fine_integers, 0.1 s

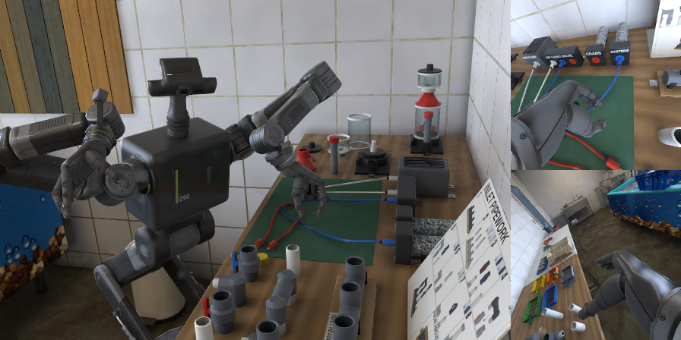R 365 -414 305, 87 -10 -49, -16 -99 -7, 96, tips 15 -12 123, 21 106 124, 4 106 125, -13 107 122, -28 104 102. L 452 106 94, 21 -24 -95, -47 -87 12, 27, tips 15 -26 124, 24 -67 125, 7 -68 125, -10 -40 66, -22 -39 60. Base. Camera 1239 -804 669, -69 64 -35, 70 71 -7
36460,-41386,30549,26801,-2692,15839,9600,1493,-1205,12306,2112,10567,12423,394,10634,12532,-1256,10670,12162,-2816,10437,10222,45250,10609,9436,28444,-6971,3888,2652,1478,-2598,12436,2376,-6725,12546,656,-6775,12490,-1003,-4035,6607,-2152,-3886,5962,0,0,0

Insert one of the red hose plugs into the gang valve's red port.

36479,-41371,30548,26787,-2675,15840,9600,1492,-1200,12307,2112,10562,12425,393,10631,12533,-1256,10666,12164,-2816,10434,10224,43498,9671,9189,28328,-9344,3697,2631,1478,-2550,12433,2359,-6742,12545,651,-6801,12499,-1011,-4018,6548,-2098,-3899,5894,4,6,3
